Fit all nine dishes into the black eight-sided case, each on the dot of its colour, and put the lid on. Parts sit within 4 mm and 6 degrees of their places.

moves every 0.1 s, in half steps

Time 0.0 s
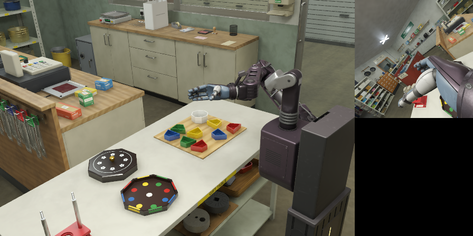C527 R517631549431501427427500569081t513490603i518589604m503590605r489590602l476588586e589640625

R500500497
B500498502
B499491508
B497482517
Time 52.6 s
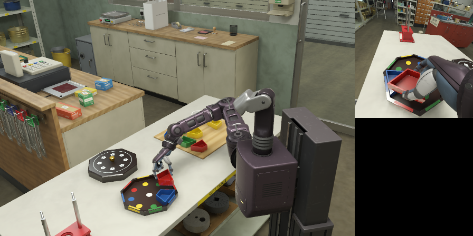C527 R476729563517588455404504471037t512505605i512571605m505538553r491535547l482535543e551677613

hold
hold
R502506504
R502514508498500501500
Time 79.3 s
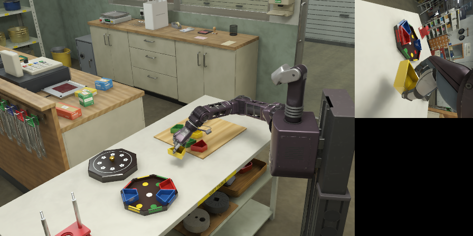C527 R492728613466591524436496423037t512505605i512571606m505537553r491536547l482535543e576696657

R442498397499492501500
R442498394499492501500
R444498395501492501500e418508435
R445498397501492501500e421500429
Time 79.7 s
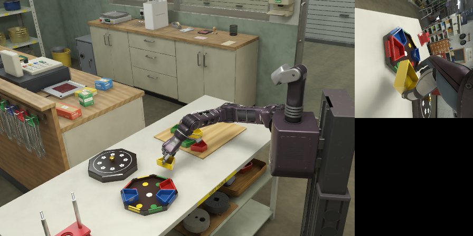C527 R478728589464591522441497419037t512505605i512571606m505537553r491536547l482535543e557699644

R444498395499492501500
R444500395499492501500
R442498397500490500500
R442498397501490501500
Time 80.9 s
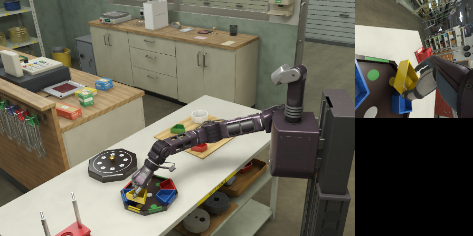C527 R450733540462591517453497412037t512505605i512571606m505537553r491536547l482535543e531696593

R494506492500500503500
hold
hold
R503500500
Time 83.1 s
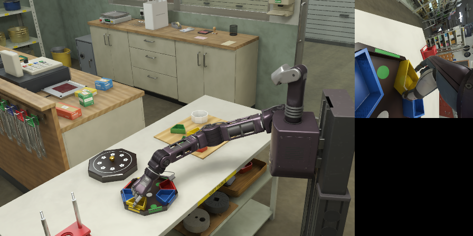C527 R450743541461591517453496412037t512505605i512571606m505537553r491536547l482535543e531699591

Rt501500500i501500500
R501498499t500498500i500502500e497488503
R501496499t500496500i500504500
R501492499t500493500i500508500m500500502r500500501l500500501
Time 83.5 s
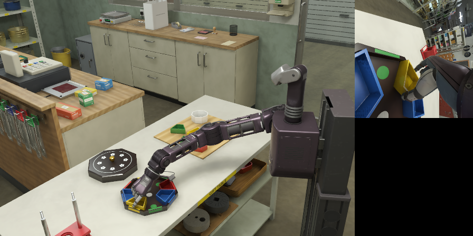C527 R450743541461591517453496412042t512501605i512575606m505537553r491536547l482535543e531697591

R501486499i500508500m500500505r500498505l500498504
R501470501t500497500m500499506r500499504l500499503
R506450506m500499506r501498504l501498504
R511442517m500500504r500500504l501499503
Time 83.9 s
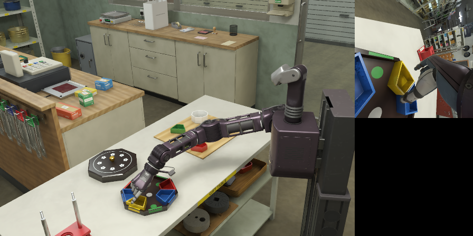C527 R450736542461590517453496412050t512497605i512582606m505536560r492534552l482533547e530694594

R520446534501500501500m500500503r500500504l501499503
R530464555503502503500
R542482574504504504500l500500501
R549496589504504504500
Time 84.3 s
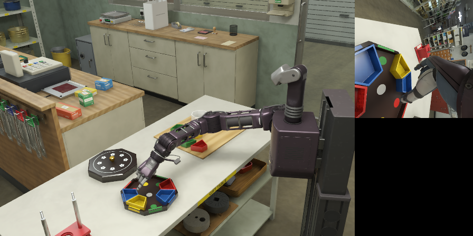C527 R457730554459589519451497413050t512497605i512582606m505536562r491534555l482533550e533692609

R555502598504504504500
R556502602504504504500
R556500605506506506500
R555500603506506506500
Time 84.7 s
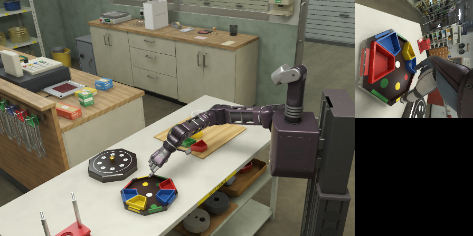C527 R468730576456587524448497414050t512497605i512582606m505536562r491534555l482533550e543694630

R555500603507504504500
R556502605506504503500e575492581
R556502602506504503500e580488575
R556500602506506503500e580484567
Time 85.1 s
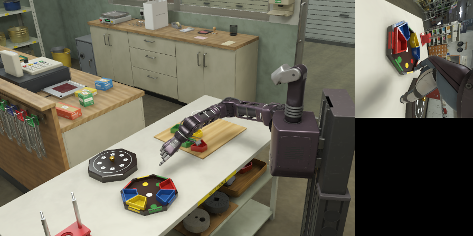C527 R479730598454584528446499416050t512497605i512582606m505536562r491534555l482533550e558693647

R556500602507506504500
R555500603507506504500
R555500603507504504500
R555500603506504503500
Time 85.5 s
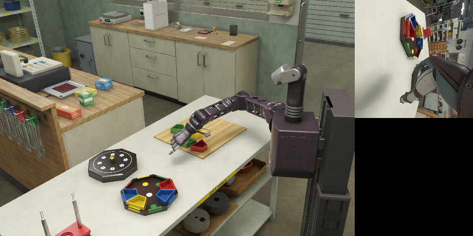C527 R490730620452581534443501418050t512497605i512582606m505536562r491534555l482533550e577690659

R556500602506504503500
R555500600507506504500
R555502603507506504500
R549506595506504503500
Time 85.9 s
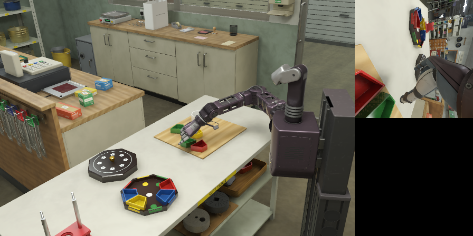C527 R502730641451578539440502420050t512497605i512582606m505536562r491534555l482533550e595686664

R542512582506504503500
R531516559
R523518542503502500500
R514512523503502500500
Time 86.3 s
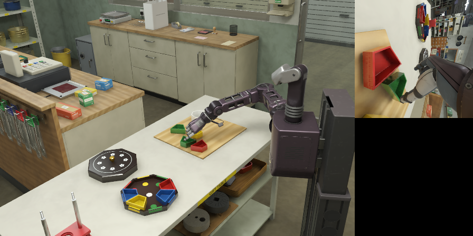C527 R508733653451577541439503421050t512497605i512582606m505536562r491534555l482533550e605683665

R506506508
hold
R500500497
hold
R497502497
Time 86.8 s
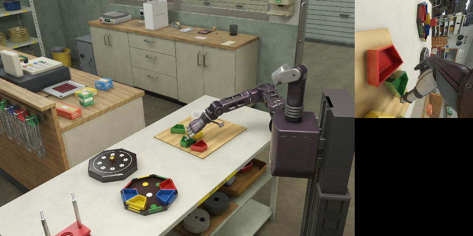C527 R508734654451577542438504421050t512497605i512582606m505536562r491534555l482533550e606683665

R492516500
R484530504
R482534510
R480532514
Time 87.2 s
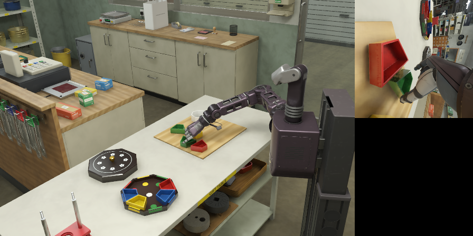C527 R506739655451577542438504421050t512497605i512582606m505536562r491534555l482533550e603685665

R483526511
R487518507
R494508503
hold
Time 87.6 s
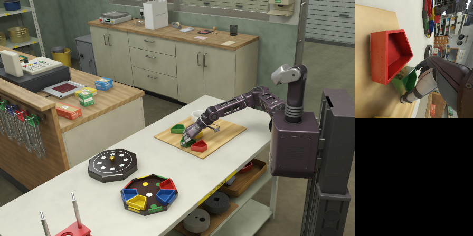C527 R503743657451577542438504421050t512497605i512582606m505536562r491534555l482533550e600687664

R501500499
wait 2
Rt500511500i500489500
hold
Rt500510500i500491500
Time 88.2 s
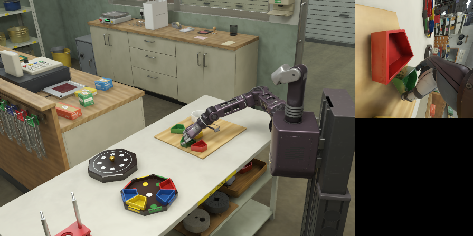C527 R503743657451577542438504421042t512502605i512576606m505536562r491534555l482533550e600687664

Rt500499500i500502500
Rt501506500i501494500m500500498r500500499l501500499
Rt501513500i501486500m500500497r500500498l501500498
R500490497t501516500i501484500
R500478497t501519498i501482498m500500497r500500498l501500498
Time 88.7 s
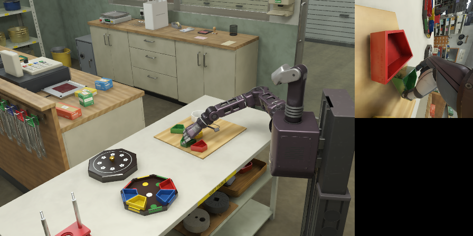C527 R503742657451577542438504421036t513506605i513573606m505536559r492534553l482533548e600687664

R499460496m500500497r500500498l501500498
R499440493r500500498
R494434483m500500497r500500498l500500498
R490442470500498500500r500500498l500500498
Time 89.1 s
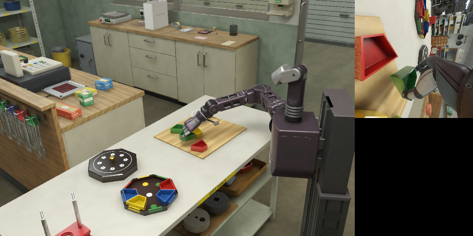C527 R502731655451577542438504421036t513506605i513572606m505537556r492534551l483533546e601685665

R482460450
R472478432500496500500m500500498r500500498l500501498e459498496
R463494415500494500500
R459498402500492500500
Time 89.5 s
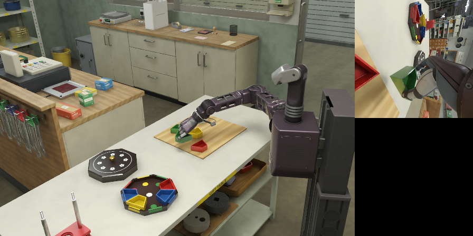C527 R496727641450577540441504419036t513506605i513572606m505537554r492534549l482534544e594685664

R458500395500494500500t500518499m500501499r500501499l500501499
R456500394500494500500
R458500395500494500500
R459500397500492500500
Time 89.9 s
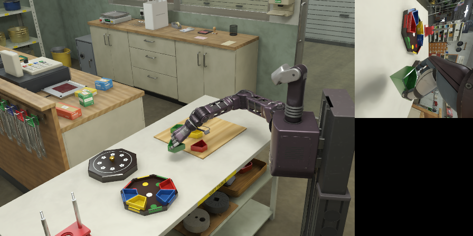C527 R487728620449577538445504417037t513506605i513572606m505537553r492535548l482534543e579689659

R459500394500492500500t500518498r500501499l500501500e422514462
R458498395501492501500e422512456
R458498395501494501500e419508448
R458498395500494500500
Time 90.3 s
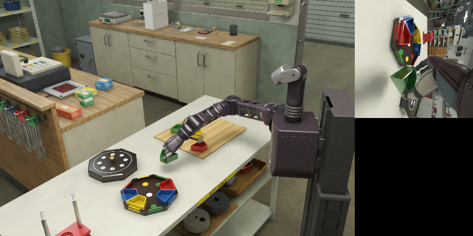C527 R478728599447577536449504414037t512506605i513572605m505537553r492536547l482535543e562691650

R462500402500494500500
R468502417499494501500
R475506432499496501500
R479512442500496500500
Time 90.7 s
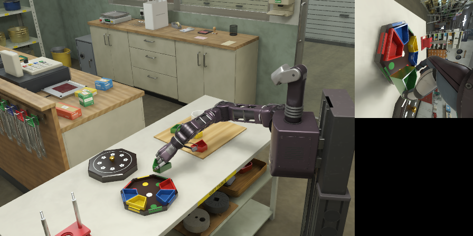C527 R471729582446577534452504413037t512506605i513572605m505537553r492536547l482535543e550694639

R483518452500496500500
R486520460
R492516475
hold
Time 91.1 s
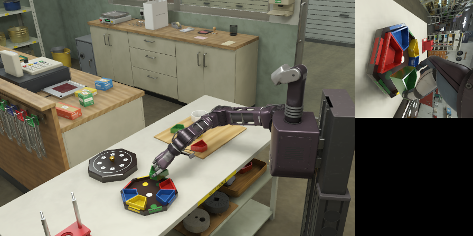C527 R468733576445577533453504412036t512506605i513572605m505537553r492536547l482535543e545696633

hold
hold
R503498497
hold
R503500497
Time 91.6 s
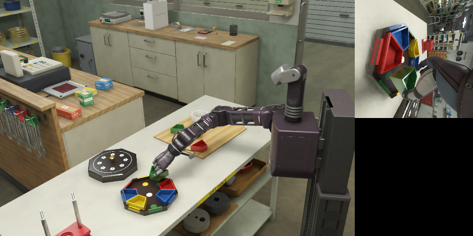C527 R468733576445577533453504412037t512506605i513572605m505537553r492536547l482535543e545697632

R503500497
hold
R503498497
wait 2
R499508499501500501500
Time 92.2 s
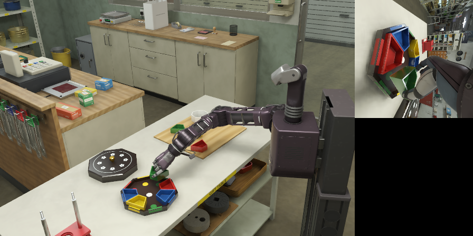C527 R468733575445577533453504412037t512506605i513572605m505537553r492536547l482535543e545697632

R497516497
R499520496501500501500
R500518494
R503520494
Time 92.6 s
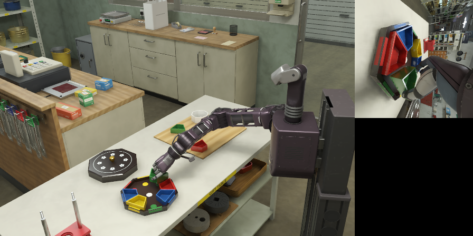C527 R468737575445576533453504412036t512506605i513572605m505537553r492536547l482535543e546699632

R504524496
R504524499
R507522501
R507518501
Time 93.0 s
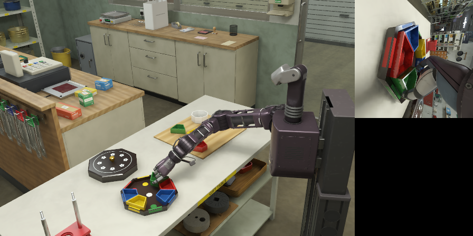C527 R468742575444576533453504412037t512506605i513572605m505537553r492536547l482535543e546702631

R506512500
hold
R501500499
R501500499
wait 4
R500500500
hold
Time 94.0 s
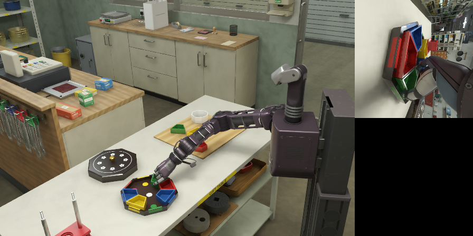C527 R469744576444576533453504412036t512506605i512572605m505537553r492536547l482535543e547703631

hold
Rt500513499i501487499
R500498500t500504500i500496500
Rt500499500i500501500
R501496499t500497500i500503500
R500488497t500495500i500504500
